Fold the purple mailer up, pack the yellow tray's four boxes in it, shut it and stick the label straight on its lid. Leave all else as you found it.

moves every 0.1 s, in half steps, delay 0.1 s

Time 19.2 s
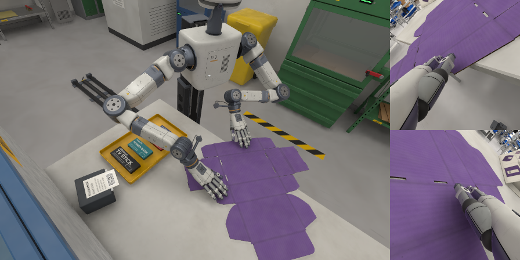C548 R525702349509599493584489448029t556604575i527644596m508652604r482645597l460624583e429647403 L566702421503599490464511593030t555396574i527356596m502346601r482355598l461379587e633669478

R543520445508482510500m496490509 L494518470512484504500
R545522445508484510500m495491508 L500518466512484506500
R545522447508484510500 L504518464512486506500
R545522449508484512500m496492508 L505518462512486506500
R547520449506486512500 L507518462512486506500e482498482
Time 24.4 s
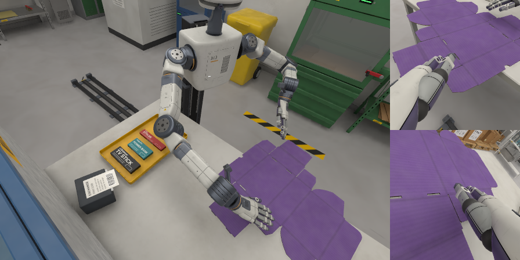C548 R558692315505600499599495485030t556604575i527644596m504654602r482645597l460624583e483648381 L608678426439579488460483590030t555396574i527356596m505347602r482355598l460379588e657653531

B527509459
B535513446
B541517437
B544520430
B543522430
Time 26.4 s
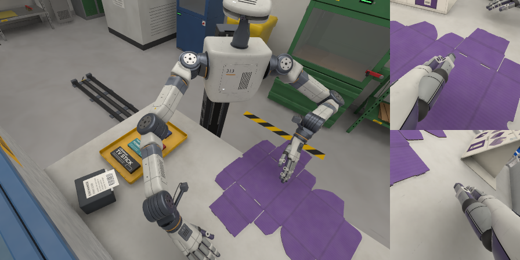C548 R508692291504600497584495445030t556604575i527644596m504654602r482645597l460624583e467648382 L599678372440579514500483598030t555396574i527356596m505347602r482355598l460379587e687653446

Re496514498 Le500516492
Re496516498 Le500520492
Re496520498 Le502522490
Re496522496 Le502524488
Re496522496 Le500528486
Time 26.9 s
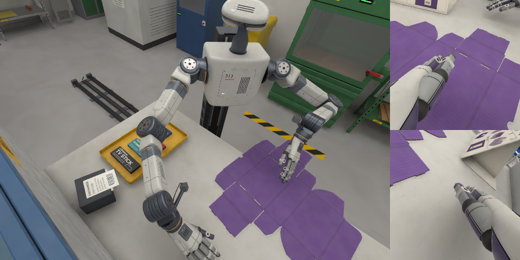C548 R508691291504600497584495445030t556604575i527644596m504654602r482645597l460624583e466653381 L599678371440579514500483598030t555396574i527356596m505347602r482355598l460378587e687658444

R500498500e496522496 Le500530486
Re498522496 Le500528484
Re498522494 Le500528484
Re500524494 Le498530484
Re500524494 Ll500498497e498530484
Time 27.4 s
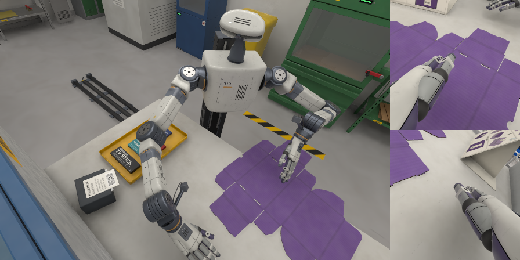C548 R508691291504600497584495445030t556604575i527644596m504654602r482645597l460624583e465659380 L599678371440579514500483598030t555396574i527356596m505347602r482355598l460378587e687665441

Re502522494 Le498528482
Re502522494 Le498528482
R500500500e502522494 Le498528482
Re502522494 Le496528482
Re502518494 Le496524484
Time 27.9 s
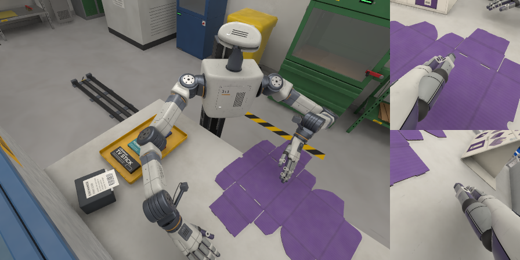C548 R508691291504600497584495445030t556604575i527644596m504654602r482645597l460624583e465665379 L599678371440579514500482598030t555396574i527356596m505347602r482355598l461378587e687673436

Re502514496 L500500500e498518486
R500500500e502510496 Le498514490
R500502500e502510498 L500502500e498512492
Le498508494
R500502500
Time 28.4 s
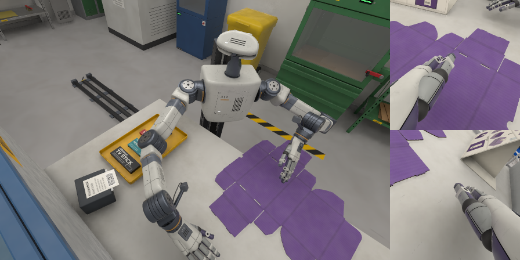C548 R508691291504600497584495445030t556604575i527644596m504654602r482645597l460624583e465669378 L599677371440579514500483598030t555396574i527356596m505347602r482355598l461378587e686678433

hold
hold
hold
Re488482502
Re480468504
Re480464504
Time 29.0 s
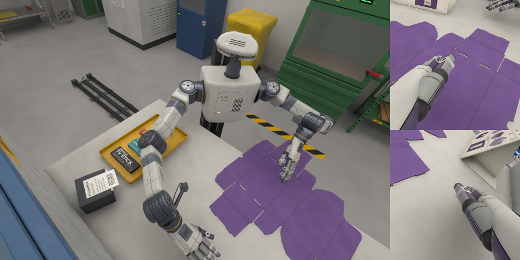C548 R508692291504600497584495445030t556604575i527644596m504654602r482645597l460624583e465668378 L599678371440579514500483598030t555396574i527356596m505347602r482355598l461378587e686678432

R500500500e484466504
Re486466504
Re488466504
Re490466504 Le502498502
Re494466504
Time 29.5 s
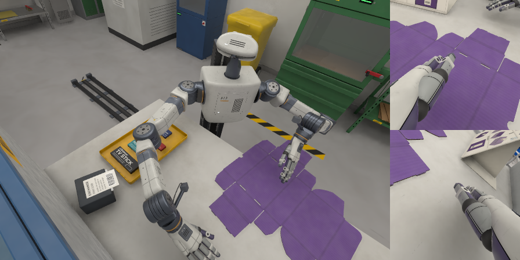C548 R508692291504600497584495445030t556604575i527644596m504654602r482645597l460624583e461659379 L599678371440579514500482598030t555396574i527356596m505347602r482355598l461378587e686678432

Re496466502
Re498464502
Re498462506
Re500466504
Re502474502
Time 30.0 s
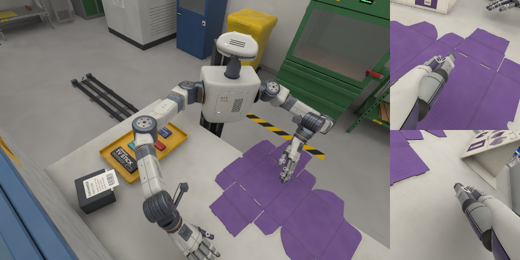C548 R508692291504600497584495445030t556604575i527644596m504654602r482645597l460624583e460649380 L599678371440579514500482598030t555396574i527356596m505347602r482355598l461378587e686678432

hold
hold
hold
hold
R514502520 L518496504502504508500
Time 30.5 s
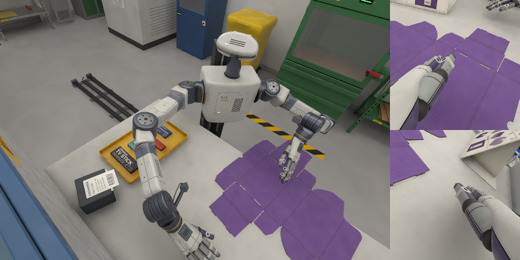C548 R508692291504600497584495445030t556604575i527644596m504654602r482645597l460624583e460646380 L599678371440579514500482598030t555396574i527356596m505347602r482355598l461378586e686678433

R533502544498500498500 L540490507502506516500
R549502563496500496500e454482533 L558484511502508522500
R557502575498502494500 L566482511504510524500l499499499
R561506581498502494500 L572480511504512528500
R563508583 L578480511504512530500l499499498
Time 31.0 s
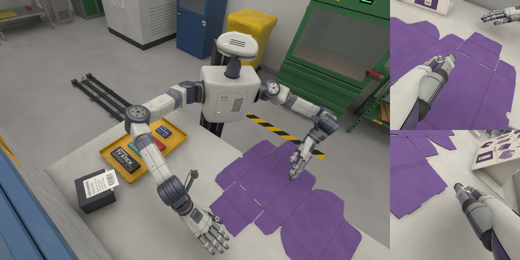C548 R519692305507600495583491445030t556604575i527644596m504654602r482645597l460624583e452642386 L611674374429567521511481598030t555396574i527356596m505347602r482355598l460378586e691677445

R563506583498500496500 L580480513504512530500l500498497
R565506585498500494500e484474520 L580482513504514532500l500498498
R565506585498500494500e492472514 L580488513506514532500l500498498
R563506583498502494500e498472510 L580494513506514532500
R565508583498502494500 L580502515506514532500l500499499
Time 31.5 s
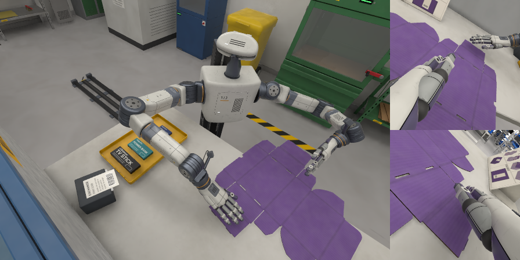C548 R536694327511599492582486444030t556604575i527644596m504654602r482645597l460624583e446637392 L632668378416543533527482595030t555396574i527356596m505347602r482355598l460376584e694676460

R565508583498500496500 L580510515504514532500
R565506583498500496500 L580516513504514532500
R563506583498502494500 L578522513506514532500
R563506583498502494500 L576524513506514532500
R563508581498502496500 L572526513506514530500
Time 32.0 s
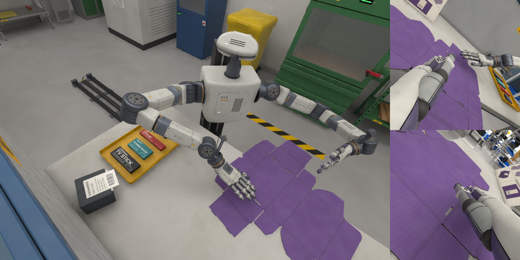C548 R554696349516598489580481444030t556604575i527644596m504654602r482645597l460624583e449631391 L653671382412516544543489590030t555396574i527356596m505347602r482355598l460375583e693681461

R565506581498500496500 L570524511506514528500
R561506577498500494500e542514467 L564524511504514526500
R551506565 L552520509504512522500
R537504549498502496500 L540516507504510516500
R520502526 L520508504502508510500
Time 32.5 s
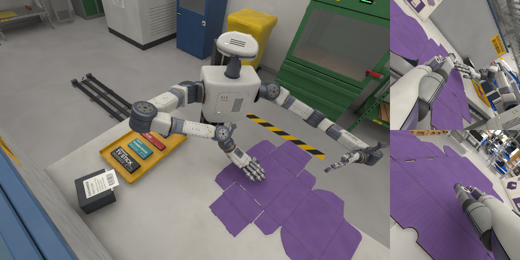C548 R569697369519597486579477444030t556604575i527644596m504654602r482645597l460624583e459634383 L671676386415493553553497585030t555396574i527356596m505347602r482355598l460375583e689689454

hold
R500500500
hold
R500502500 L500502498502500500500
R500512500 L502510494512500510500
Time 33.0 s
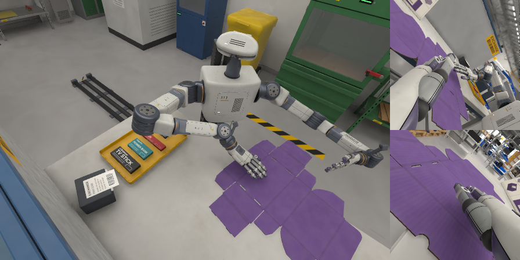C548 R571697371520597486579476443030t556604575i527644596m504654602r482645597l460624583e461636381 L672676386417490555555499583030t555396574i527356596m505347602r482355598l460375583e688690451

R500524500 L504520492526500520500
R502528500 L504530488538500529500e480542500
R502526500 L504536486544500535500e468562500
R500522500 L504540486549500539500e458572507
R500518500 L504538488551500541500e454572513
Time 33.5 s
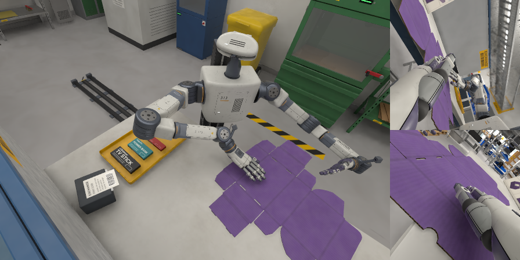C548 R571703371520597486579476443030t556604575i527644596m504654602r482645597l460624583e462640380 L673682383423456547557487581030t555396574i527356596m505347602r482355598l460375583e684698451

R500516500 L502536488551500541500e452570519
R500514500 L500538488549502541500e448570525
R500514500 L500538488549502539500e444568527
R500516500r500499501 L502534490549500537500e442562531
R500518500m500497503r500499502 L502526492540500533500e448548529
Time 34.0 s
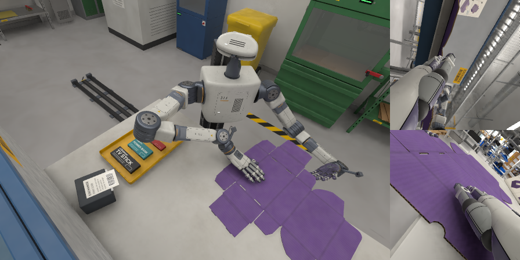C548 R571706371521597485579474444032t556604575i527645596m504656599r482645596l460624583e462644379 L675690379448416517565474572030t555396574i527356596m505347602r482355598l460375583e671717456

R500520500m501496504r500499502 L502520494530500526500e460534523
R500518500i499498502r500499502 L500512494516500514500e478520512
Rm501497504r500497504 L500506496506500504500e494506504
Ri499496504m501496505
Rm501496506
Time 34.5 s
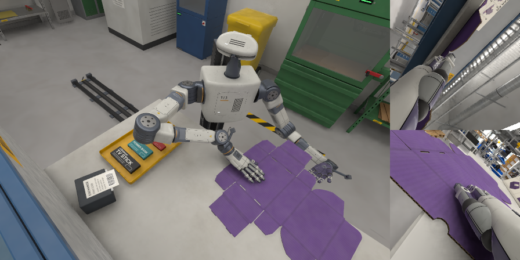C548 R571708371522596483578472444033t556604575i527646593m504657597r482647594l460624583e461647379 L675693377462408500569472567030t555396574i527356596m505347602r482355598l460375583e662725461

Rm501495506r500496505 L498500496
Rm501494508r500495506 L480498486e482512490
Ri500496505m501492509 L460498475e464524480
Rm501492510 L446498465e448530471
Ri500496506m501491510r500495506 L439496461e450526471
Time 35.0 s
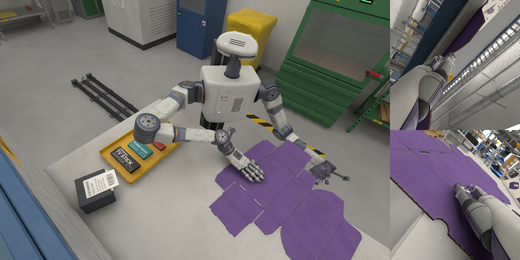C548 R571707371523596483578472444032t556604575i527645594m504656598r482647596l460624583e461647379 L670692374461408500569472567030t555396574i527356596m505347602r482355598l460375583e659727459

Ri499495506m501491510 L437494459
Ri499494506m501490511r500495505 L437494461
Ri499496504 L440490465496500496500
Ri499495506 L446482471490500490500
L464470482476500478500
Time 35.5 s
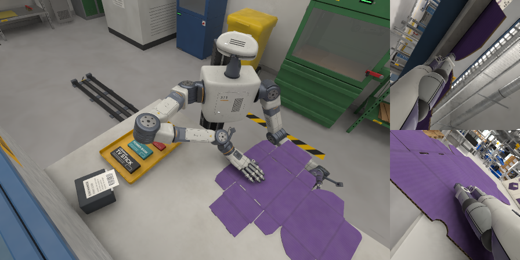C548 R571707370523596483578471444031t556604575i527644596m504655600r482645597l460624583e461647379 L653690364460408503568472567030t555396574i527356596m505347602r482355598l460375583e648732453

L480460496462500469500
Ri499496505 L486464504453500463500t501500500
Ri499496504 L480470506451500461500e535466460
L476474508451500461500t500500501i500501502
Ri500495505 L474478512451502461500t501501501
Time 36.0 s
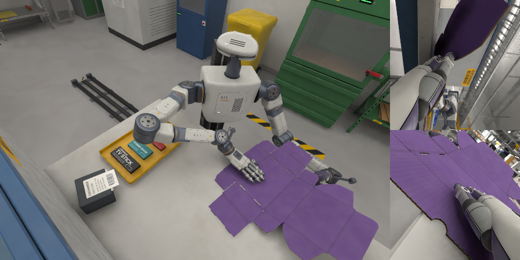C548 R571707370523596482578471444031t556604575i526644597m504655600r482645597l460624583e461647379 L647683365437427529561477576029t555395573i526355595m505347602r482355598l460375583e653726442

Rm501490510 L472482514451502461500t501501502i501502503
L470484516451502461500t502502502i501503503
Rm502489511 L470488518449502463500e532474492
Ri500495505m502489511 L472496520449502463500e540472505
Rr501496505 L476502522448502465500e542472513
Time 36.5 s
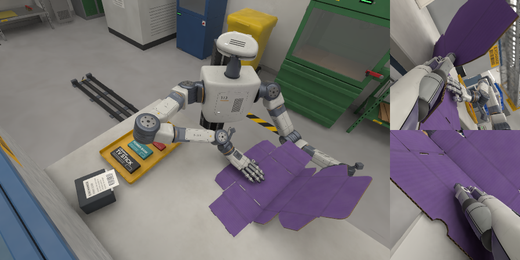C548 R571707370523596482578471444031t556604575i527644597m504654601r482645597l460624583e461647379 L639681370418477552555493583030t556396575i526356597m505347602r482355598l460375583e660719436

Rm501488511 L476508522446502467500i502501501e534478516
L476514520446504469500e532478516
Ri499495505m501489511 L478516518448506469500e528478514
Rm501488512r500497503 L482520514450508469500t499500500e522482508
L486522512450510467500e526478510
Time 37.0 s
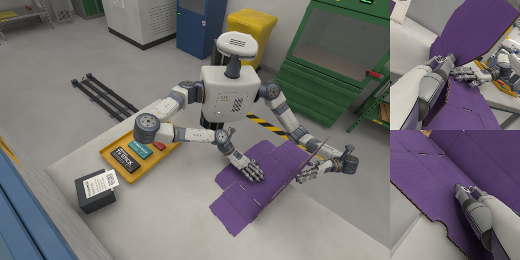C548 R571707370523596482578471444029t556604575i527643597m504653601r483644598l460624583e461647379 L634685375419524554557514581030t557397575i527356596m505347602r482355598l460375583e669713440

Ri499495505 L488524508450512467500i501502502e524478510
L490524506450512465500i501502503
Rr500498502 L492526504451512463500i501503503
L494528504451512463500
L494530504453510463500i501503503
